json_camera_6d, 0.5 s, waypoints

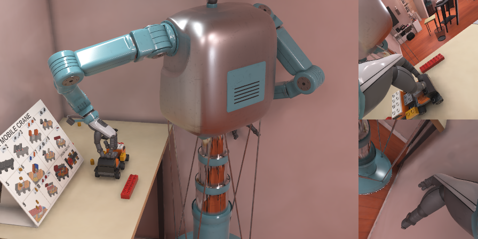R 306 72 2061, 42 83 37, -77 11 63, 96, tips 15 -12 123, 21 106 124, 4 106 125. L -274 131 1703, -2 95 30, -99 -7 16, 0, tips 16 -34 124, 16 -54 124, 7 -44 74. Base. Camera 982, -1 -89 -45
{"right": {"position": [0.306, 0.072, 2.061], "rotation": [-0.478, 0.544, -0.689, -0.772, 0.113, 0.625], "gripper": 0.096, "thumb": [0.015, -0.012, 0.123], "index": [0.021, 0.106, 0.124], "middle": [0.004, 0.106, 0.125]}, "left": {"position": [-0.274, 0.131, 1.703], "rotation": [-0.169, 0.293, -0.941, -0.985, -0.067, 0.156], "gripper": 0.000, "thumb": [0.016, -0.034, 0.124], "index": [0.016, -0.054, 0.124], "middle": [0.007, -0.044, 0.074]}, "base": [0.000, 0.000, 0.000]}

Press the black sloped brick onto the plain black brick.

{"right": {"position": [0.305, 0.071, 2.061], "rotation": [-0.479, 0.544, -0.690, -0.772, 0.113, 0.625], "gripper": 0.096, "thumb": [0.015, -0.012, 0.123], "index": [0.021, 0.106, 0.124], "middle": [0.004, 0.106, 0.125]}, "left": {"position": [-0.274, 0.130, 1.703], "rotation": [-0.161, 0.370, -0.915, -0.987, -0.070, 0.146], "gripper": 0.000, "thumb": [0.016, -0.044, 0.122], "index": [0.017, -0.048, 0.123], "middle": [0.006, -0.044, 0.073]}, "base": [0.000, 0.000, 0.000]}
